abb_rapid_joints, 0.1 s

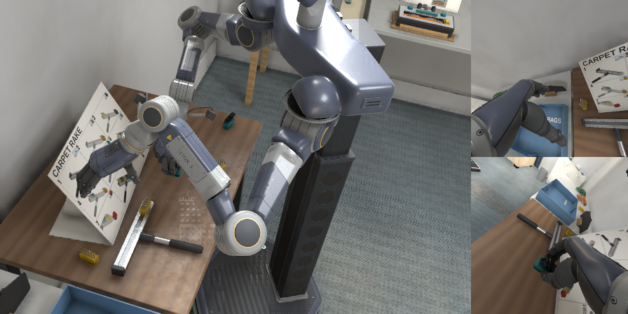R joints 58 65 -120 116 46 -41 13, 347 -67 125, -1 0 -100, 50 87 0, 17, tips 15 30 124, 23 63 125, 6 62 125, -10 41 57, -22 42 51. L joints 41 71 -58 103 47 -98 41, 534 188 360, 0 0 -100, -100 0 0, 96, tips 15 12 123, 21 -106 124, 4 -106 125, -13 -107 122, -28 -104 102. Torso joints 685. Base. Camera 525 1011 1238, -24 -68 -69, -97 24 10
T_ROB_R: MoveAbsJ [58.0,65.4,-120.0,116.1,46.1,-40.7,13.2], vmax, fine, tool0;
T_ROB_R: g_MoveTo 17.3;
T_ROB_R: Set_thumb [15.3,30.0,124.1];
T_ROB_R: Set_index [23.5,62.6,125.1];
T_ROB_R: Set_middle [5.9,62.0,125.4];
T_ROB_R: Set_ring [-9.8,41.4,56.6];
T_ROB_R: Set_little [-21.9,41.6,51.4];
T_ROB_L: MoveAbsJ [41.2,70.7,-57.9,102.6,46.9,-97.8,40.7], vmax, fine, tool0;
T_ROB_L: g_MoveTo 96.0;
T_ROB_L: Set_thumb [15.1,12.0,123.1];
T_ROB_L: Set_index [21.1,-105.7,124.2];
T_ROB_L: Set_middle [4.0,-106.2,125.3];
T_ROB_L: Set_ring [-12.5,-106.9,121.5];
T_ROB_L: Set_little [-28.1,-104.4,102.2];
Set_torso [684.6];
Set_base [0.0,0.0,0.0];

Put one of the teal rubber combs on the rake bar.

T_ROB_R: MoveAbsJ [61.5,58.2,-119.5,117.4,34.6,-47.4,22.7], vmax, fine, tool0;
T_ROB_R: g_MoveTo 2.7;
T_ROB_R: Set_thumb [15.3,43.0,120.1];
T_ROB_R: Set_index [22.5,56.1,123.2];
T_ROB_R: Set_middle [5.4,55.1,123.1];
T_ROB_R: Set_ring [-9.8,41.9,56.1];
T_ROB_R: Set_little [-21.5,41.2,51.7];
Set_base [0.0,0.1,0.0];
